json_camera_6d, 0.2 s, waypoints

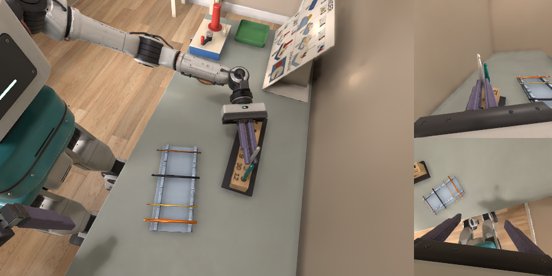R -293 195 356, -1 42 91, -68 67 -31, 128. L 125 62 619, 10 96 -26, -99 7 -12, 9. Base. Camera 678, 7 -49 -87
{"right": {"position": [-0.293, 0.195, 0.356], "rotation": [0.735, 0.619, -0.277, -0.678, 0.666, -0.311], "gripper": 0.128}, "left": {"position": [0.125, 0.062, 0.619], "rotation": [0.092, -0.266, -0.960, -0.991, 0.072, -0.116], "gripper": 0.009}, "base": [0.000, 0.000, 0.000]}

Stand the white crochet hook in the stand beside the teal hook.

{"right": {"position": [-0.293, 0.194, 0.356], "rotation": [0.735, 0.619, -0.277, -0.678, 0.666, -0.311], "gripper": 0.128}, "left": {"position": [0.124, 0.067, 0.629], "rotation": [0.092, -0.266, -0.960, -0.991, 0.073, -0.115], "gripper": 0.000}, "base": [0.000, 0.000, 0.000]}
